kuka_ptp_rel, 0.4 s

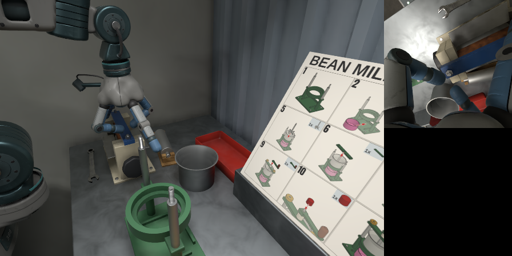R joints 6 -9 -13 119 0 75 -11, 484 -6 141, 0 0 -100, 97 23 0, 18, tips 0 -19 127, 124 0 139, 0 18 127, -124 0 139. Torso joints 518. Base. Camera 366 -527 431, 45 75 -48, 85 -52 -2

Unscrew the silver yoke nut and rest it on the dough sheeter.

PTP_REL {A1 0.00, A2 -0.01, A3 0.14, A4 0.79, A5 -0.02, A6 -0.93, A7 0.03}
GRIP(17.8)
